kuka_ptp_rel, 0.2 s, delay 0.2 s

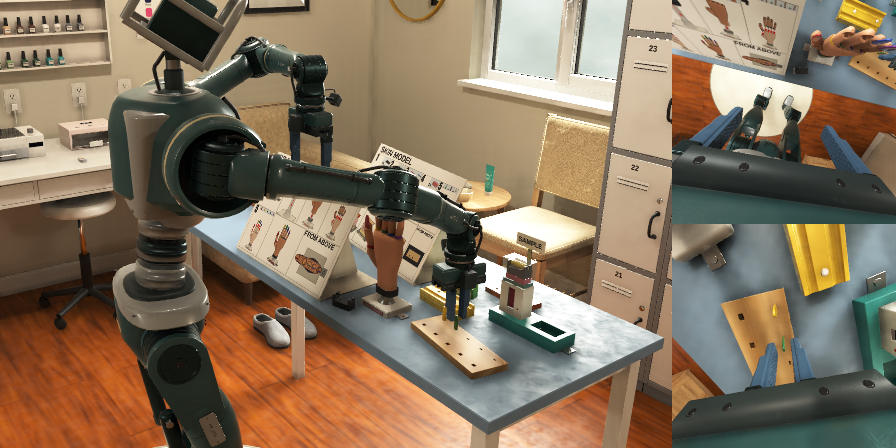R joints 81 22 -114 55 99 -63 -59, 578 -200 55, 0 -1 -100, 100 3 0, 20. L joints 112 30 -90 118 -68 91 -79, 336 65 356, 0 0 -100, 21 -98 0, 110. Torso joints 495. Base. Camera -262 -1443 806, 38 86 -35, 92 -40 1

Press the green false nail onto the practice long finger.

R: PTP_REL {A1 -0.03, A2 -0.02, A3 0.01, A4 -0.05, A5 0.03, A6 0.00, A7 -0.04}
